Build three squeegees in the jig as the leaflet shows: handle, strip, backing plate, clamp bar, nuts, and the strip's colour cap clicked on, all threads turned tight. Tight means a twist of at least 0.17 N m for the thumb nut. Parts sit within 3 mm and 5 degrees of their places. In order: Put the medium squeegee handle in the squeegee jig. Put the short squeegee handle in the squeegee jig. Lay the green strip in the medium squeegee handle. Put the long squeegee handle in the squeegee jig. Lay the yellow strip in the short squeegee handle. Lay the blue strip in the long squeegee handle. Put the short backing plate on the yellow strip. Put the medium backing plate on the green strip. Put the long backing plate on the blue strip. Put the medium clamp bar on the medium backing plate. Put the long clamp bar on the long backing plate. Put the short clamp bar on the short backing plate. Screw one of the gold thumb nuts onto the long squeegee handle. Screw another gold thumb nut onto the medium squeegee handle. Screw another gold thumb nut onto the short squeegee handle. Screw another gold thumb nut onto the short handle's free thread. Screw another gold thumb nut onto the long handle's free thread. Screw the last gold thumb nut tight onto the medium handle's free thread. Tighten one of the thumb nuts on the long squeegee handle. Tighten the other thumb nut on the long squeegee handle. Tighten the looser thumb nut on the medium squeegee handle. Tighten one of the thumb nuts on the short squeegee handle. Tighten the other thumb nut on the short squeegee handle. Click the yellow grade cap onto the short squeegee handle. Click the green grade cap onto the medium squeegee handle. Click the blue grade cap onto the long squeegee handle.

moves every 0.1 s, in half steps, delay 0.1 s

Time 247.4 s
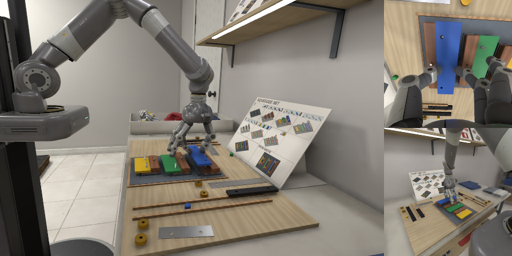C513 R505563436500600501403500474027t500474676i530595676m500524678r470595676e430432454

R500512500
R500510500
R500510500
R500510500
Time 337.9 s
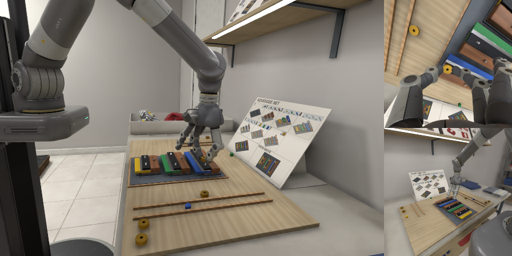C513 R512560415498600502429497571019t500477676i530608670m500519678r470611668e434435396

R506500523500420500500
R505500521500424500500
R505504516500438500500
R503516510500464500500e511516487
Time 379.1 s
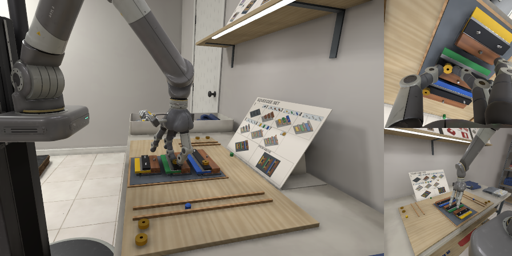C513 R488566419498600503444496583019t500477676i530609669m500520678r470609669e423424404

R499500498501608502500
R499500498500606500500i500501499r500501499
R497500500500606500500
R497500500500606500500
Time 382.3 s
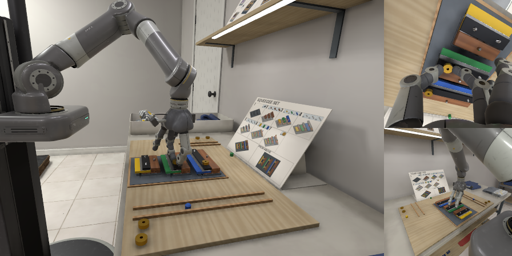C513 R488566419497600504447495585019t500478676i530610668m500520679r470610668e430442472

R500500500500516500500
R500500500500504500500
hold
hold
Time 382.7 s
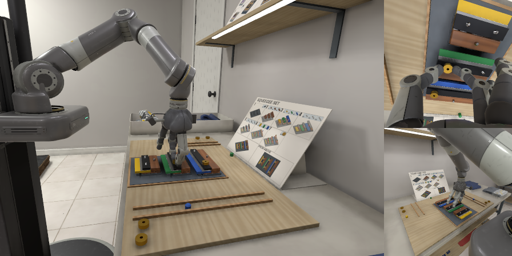C513 R488566418498600505458495591019t500477676i530610668m500520679r470610668e431448478

R500500500500500500500t500502500m500497499
Rt500501500m500499500
Rt500499500m500501500
Rt500497500m500503500
Rt500496500m500504500
Rt500495500i500503498m500505500r500503498
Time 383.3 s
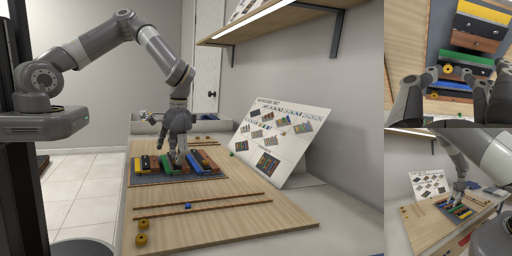C513 R488566419498600505458495591023t500476676i530610668m500522679r470610668e431448478

Rt500497500i500509494r500509494
Ri500511492r500511492
Ri500510493r500509493
Ri500506495m500500499r500506495
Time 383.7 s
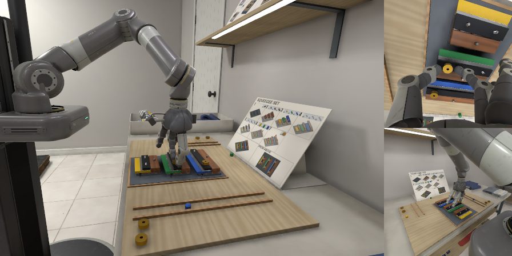C513 R488566419498600505458495591031t500472676i530619662m500526679r470619662e431448478

Ri500504497
Ri500502498
Rr500501499
Rr500501499
Ri500501499
R499500498500480500500
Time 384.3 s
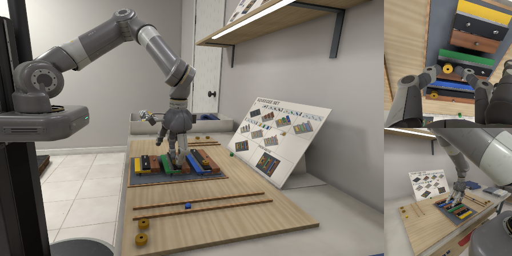C513 R488566419498600505458495591031t500472676i530624657m500526678r470624657e431448478

R499500498500434500500
R500500500500400500500
R500500500500390500500
R500500503500388500500
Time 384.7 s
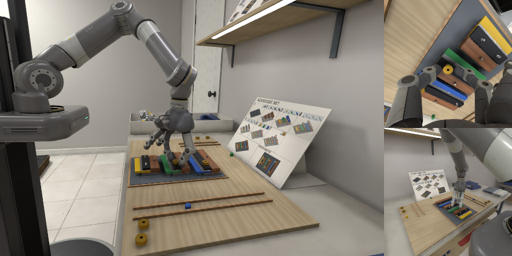C513 R488566418496600503416495555031t500472676i530624657m500526678r470624657e430443473

R500498500500390500500
R500498500500390500500
R500500500500390500500
R500500500500390500500
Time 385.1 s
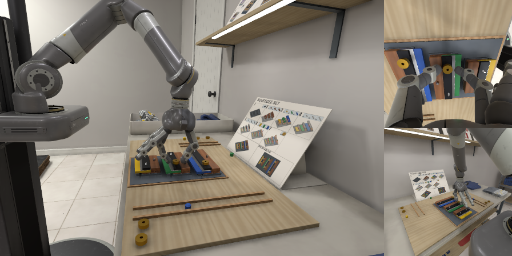C513 R488566418495600499404495472031t500472676i530625657m500526678r470624657e428434463

R500500500500390500500
R498498501500390500500
R498498501500390500500
R499500498500390500500
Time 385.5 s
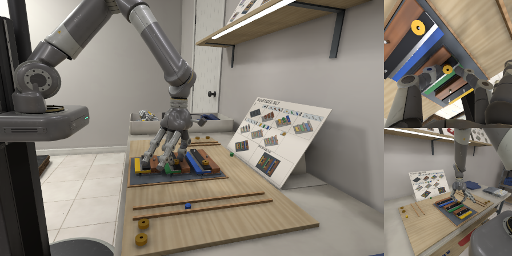C513 R487566418498600495459495409031t500472676i530625657m500526678r470624657e426428453

R499500498500390500500
R500500500500390500500
R500500500500390500500
R500500500501392502500
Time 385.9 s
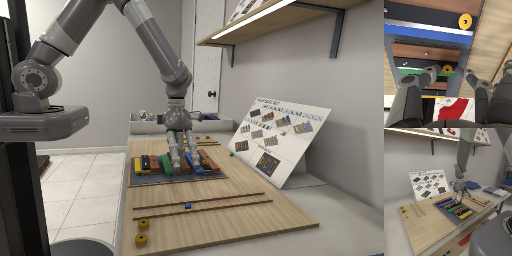C513 R488566418502600495543495410031t500472676i530625657m500526678r470624657e423424442

R499498498501392502500
R499498498500394500500
R498500501500396500500
R500500500500396500500
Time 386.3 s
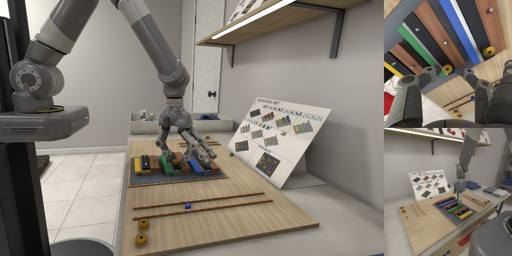C513 R488566418505600498596495472031t500472676i530625657m500526678r470625657e422421432

R502500499503396500500
R499500498501394502500
R499500498500394500500
R500500500500396500500
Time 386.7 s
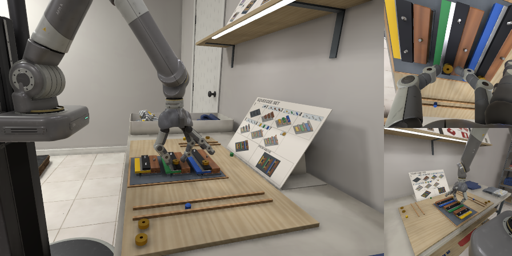C513 R488566418504600502586495551031t500472676i530625657m500526678r470625657e422421422

R500500500500396500500
R500500500501394502500
R500500500501394502500
R502500499500396500500
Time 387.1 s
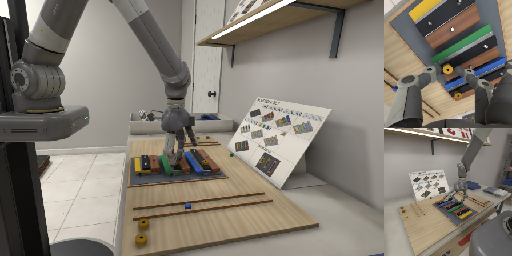C513 R487566418501600505521495598031t500472676i530625657m500526678r470625657e422422414

R500500500500394500500
R500500500500390500500
R501502502500388500500
R501500502500390500500
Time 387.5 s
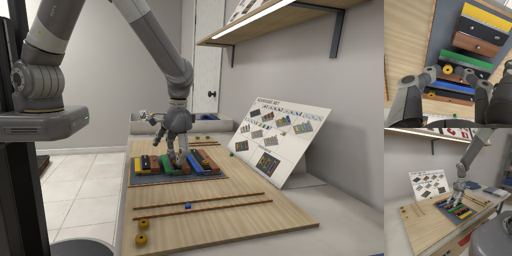C513 R487566418497600504441495581031t500472676i530625657m500526678r470625657e423423407

R500500500500390500500
R500500500500392500500
R500500500501428502500
R500500500500474500500
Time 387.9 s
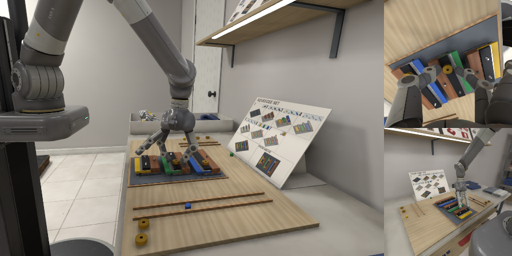C513 R488566418495600501401495513031t500472676i530625657m500526678r470625657e424426401

hold
hold
Rt500506499m500496500
hold
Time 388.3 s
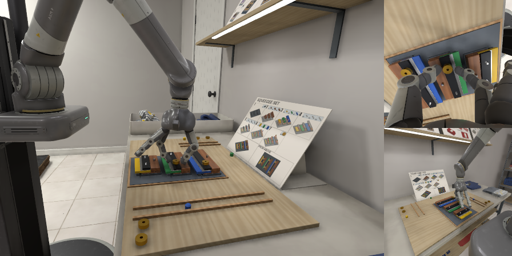C513 R488566418495600500400495508031t500472676i530625657m500526678r470625657e424426400

Rt500506500m500496500
Rt500505500m500496500
Rt500499500m500496500
Rm500495500
Rt500503499i500499501m500497499r500499501
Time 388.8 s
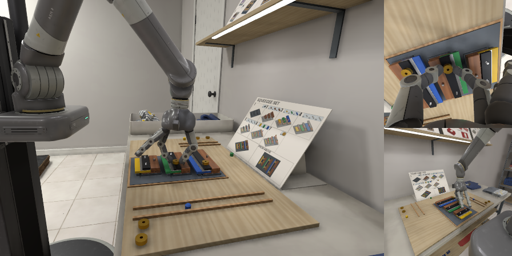C513 R488566418495600500400495508021t500476676i530625657m500520678r470625657e424426400

Rt500506499i500494505r500494505
Ri500493506r500493506
Ri500492506m500497499r500492506
Rt500504499i500493506r500493505
Ri500493505r500494504
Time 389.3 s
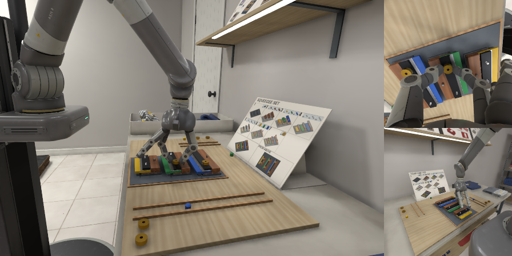C513 R488566418495600500400495508020t500478676i530618662m500521678r470618662e424426400

Rr500495503
R498500501501516502500
R498500501501562502500
R498500501500598500500
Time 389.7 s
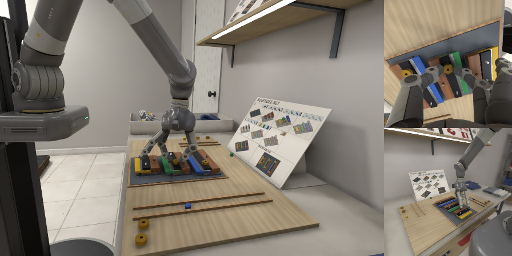C513 R488566418495600501401495513020t500478676i530611667m500521678r470611667e424426400

R497500500500610500500
R497500500500612500500
R497500500500612500500
R498500501500612500500
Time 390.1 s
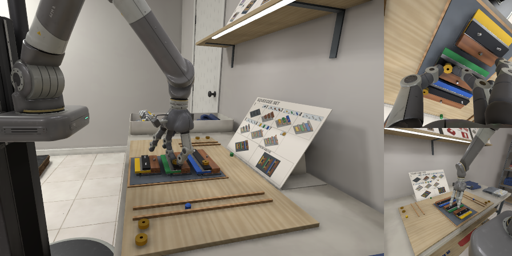C513 R488566419497600504440495580019t500478676i530611667m500520678r470611667e424424405

R498500501500610500500
R498500501500608500500
R497500502500608500500
R498500501500606500500
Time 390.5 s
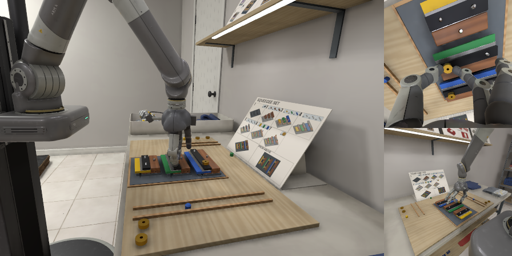C513 R488566418501600505520495598019t500478676i530611667m500520678r470611667e422422412

R500500503500604500500
R500500503500604500500
R500500503500602500500
R501500502500600500500
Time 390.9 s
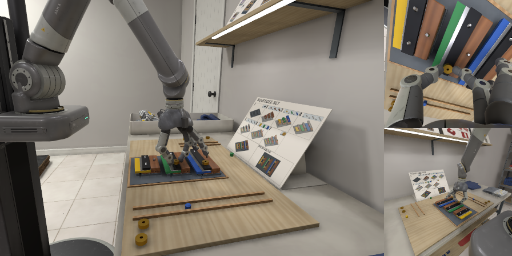C513 R487566418504600502585495552019t500478676i530611667m500520678r470611667e422421420

R501500502499604498500e499500550
R501500502499606498500
R501498502500606500500
R503500500500606500500
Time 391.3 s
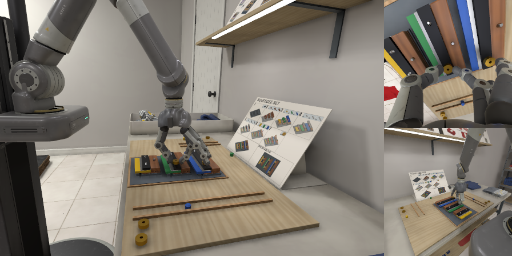C513 R487566419505600498597495476019t500478676i530611667m500521678r470611667e422421430

R503500500500608500500
R501500502499610498500
R503500500499610498500
R502500499500610500500
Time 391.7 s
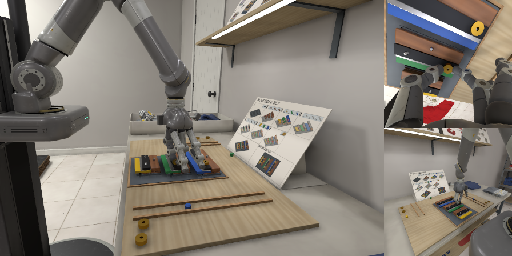C513 R487566419502600496546495411019t500478676i530611667m500521678r470611667e423423440

R502500499500610500500
R502500499498610501500
R502500499500612500500
R502500499500610500500
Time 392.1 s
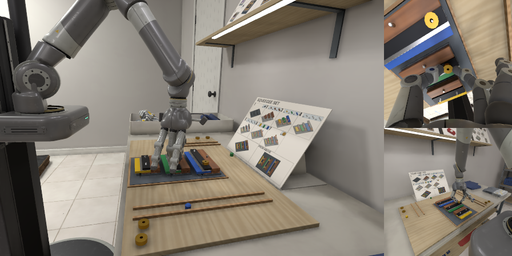C513 R487566419498600495463495407019t500478676i530611667m500521678r470611667e425427450

R499500498500610500500
R499500498500612500500
R499500498500610500500
R499500498500610500500
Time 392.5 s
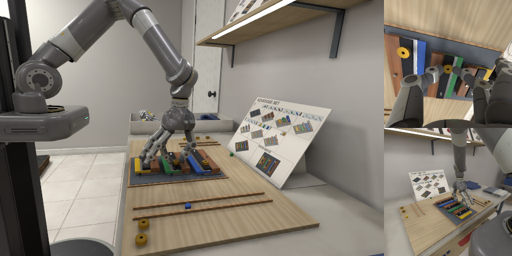C513 R488566419495600499405495468019t500478676i530611667m500521678r470611667e428433460

R498500501500610500500
R498500501501610502500
R497502500501610502500
R497502500500610500500
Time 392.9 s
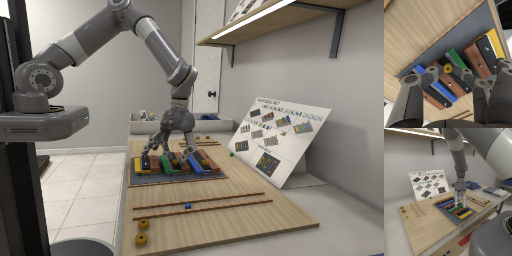C513 R488566419496600503414495551019t500478676i530611667m500520678r470611667e430441470

R498500501500584500500
R498502501500538500500
R497502500500508500500i500499501r500500501
hold
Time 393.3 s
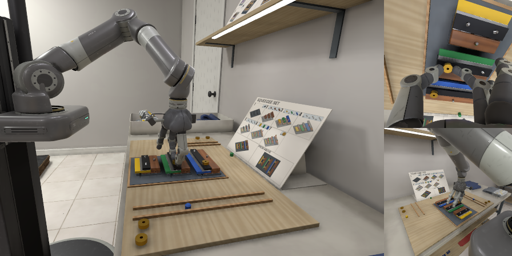C513 R488566419499600505459495591019t500478676i530611667m500520678r470611667e430448478

hold
Rt500502499m500498499r500499500e504508505
R500500500501498502500t500501500i500501499m500500501r500500499
Rt500498500m500502500
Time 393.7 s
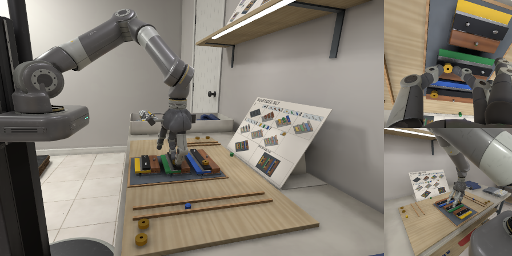C513 R488566419499600505459495591019t500478676i530610668m500520678r470610668e430448479

R498502501500492500500t500497500m500503500r500501499e500510507
R498502501500462500500t500496500m500504500e500504503
R500500500498432501500t500496500
R500498497500414500500t500496500
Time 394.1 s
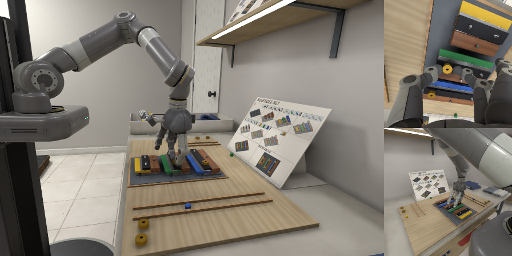C513 R487566419497600505447495585025t500475676i530611667m500523678r470611667e431449479

R499500498500400500500t500498500i500505496r500506496
R500500500500392500500i500509493m500501500r500509494
R501498502500390500500i500510492r500511492
R500498500500392500500i500508494r500508494e487456448
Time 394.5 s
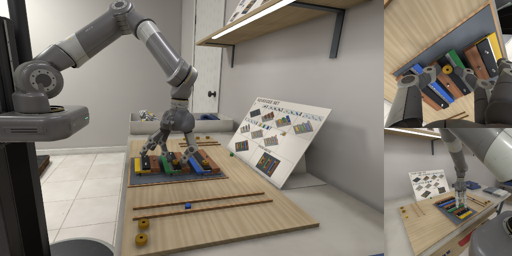C513 R487566419495600502403494525030t500472677i530615664m500525678r470616664e430441471

R500500500500396500500i500505496r500505496
R500500500500398500500i500503498
R501500502500394500500r500501499
R498498501500390500500i500501499r500501499
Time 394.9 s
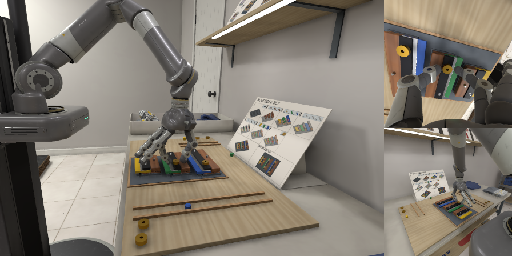C513 R487566418495600497416494446031t500472677i530624658m500525678r470624658e427433460

R497498500500390500500
R500500500502392499500
R500500500500390500500
R499500498500390500500
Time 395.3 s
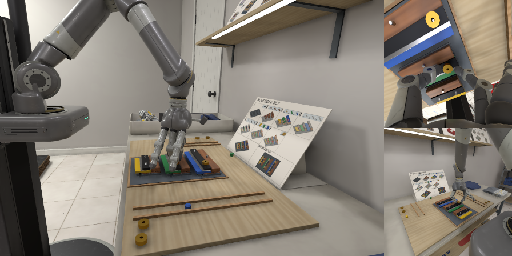C513 R487566419499600495486495401031t500472677i530624657m500525678r470624657e425427450

R500500500500390500500
R500500500500390500500
R500498500500392500500
R499498498500394500500
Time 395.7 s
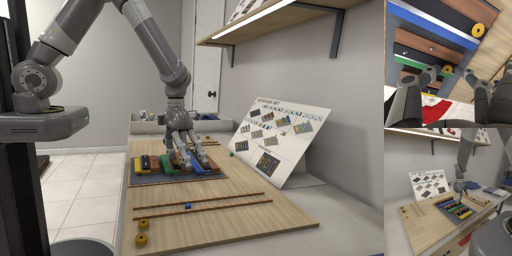C513 R488566419503600495566494425031t500472677i530625657m500525678r470625657e422423439

R499500498501396502500
R499500498501396502500
R502500499500396500500
R500500500502398499500
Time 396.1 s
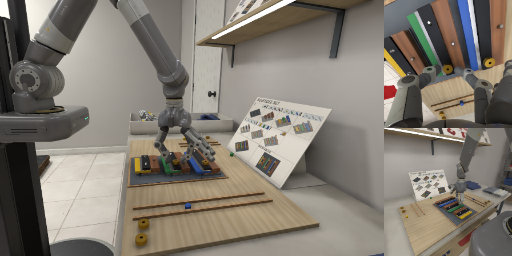C513 R487566419505600499600495498031t500472677i530625657m500525678r470625657e422421429

R500500500501398502500
R500500500500396500500
R500500500500396500500
R499500498500396500500
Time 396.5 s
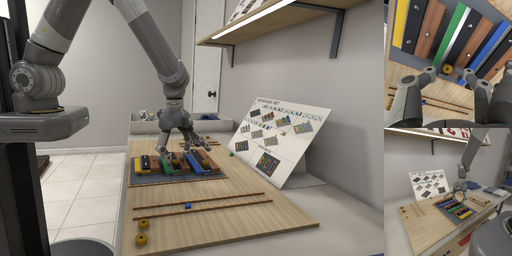C513 R488566419504600503571495570031t500472677i530625657m500525678r470625657e422421420

R500500500501394502500
R502500499501394502500
R502500499500394500500
R498500501500392500500
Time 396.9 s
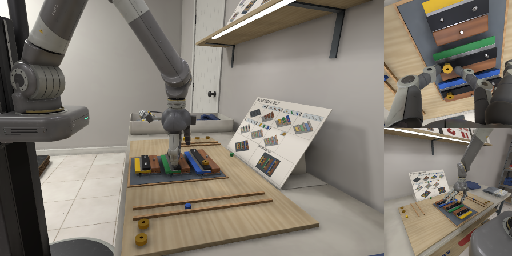C513 R488566419500600505497495600031t500472677i530625657m500525678r470625657e423422412

R500500500500390500500
R500500500500390500500
R500500500500388500500
R501500502500390500500
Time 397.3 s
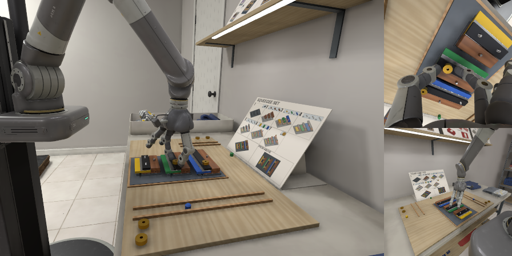C513 R487566419496600503423495563031t500472677i530625657m500525678r470625657e424424405

R500502500500416500500
R500500500500460500500
hold
hold
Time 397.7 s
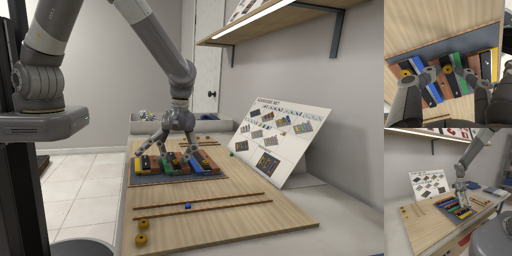C513 R487566419495600500400495507031t500472677i530625657m500525678r470625657e424426401

hold
Rt500507500m500494500
R500500500
Rm500494500
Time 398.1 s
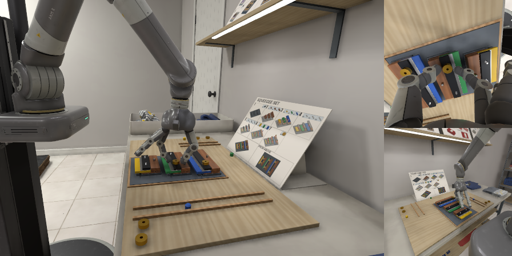C513 R487566419495600500400495507029t500473677i530625657m500525678r470625657e424426401

Rt500503499m500494499
Rt500503499m500498499
Rt500505498i500497503m500495498r500497503
Ri500494505r500493506
Ri500493506r500493506
